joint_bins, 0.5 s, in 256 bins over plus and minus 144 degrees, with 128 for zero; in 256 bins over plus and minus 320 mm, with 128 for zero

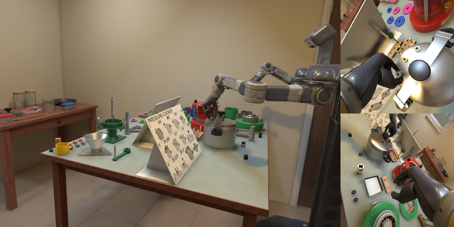R joints 97 90 -63 108 113 -81 -22, 370 -340 290, 0 0 -100, 79 62 0, 25, tips 15 27 124, 23 67 126, 6 67 125, -10 40 66, -21 39 59. L joints 22 91 -84 71 79 -75 26, 580 64 181, -24 11 -97, -88 39 26, 8, tips 16 -30 124, 15 -63 125, 6 -44 66, -10 -40 58, -21 -41 53. Torso joints 561. Base. Camera 369 1457 493, 32 -92 -21, -94 -33 4

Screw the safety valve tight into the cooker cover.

128 128 128 128 128 128 128 67 128 128 128 128 128 128 128 128 128 128 128 128 128 128 128 124 126 134 115 143 121 68 0 128 128 128 128 128 128 128 128 127 128 127 128 128 128 127 128 128 128 128
